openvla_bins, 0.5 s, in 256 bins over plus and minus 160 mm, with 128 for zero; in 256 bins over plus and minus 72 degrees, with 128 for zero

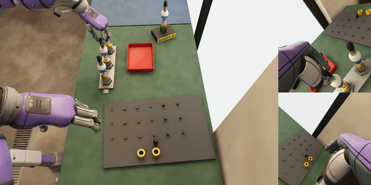R -159 69 460, 4 51 86, 98 -18 6, 96, tips 15 -12 123, 21 106 124, 4 106 125, -13 107 122. L -164 -225 859, 4 51 86, -93 -29 21, 13, tips 15 -32 124, 24 -60 126, 6 -60 126, -11 -43 56. Base. Camera 806, -4 -51 -86

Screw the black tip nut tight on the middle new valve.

128 128 128 128 128 128 255 128 128 128 128 128 128 128 128 128 128 128 128 129 129 127 124 82 51 63 128 132 128 128 123 128 128 122 128 129 131 133 128 128 128
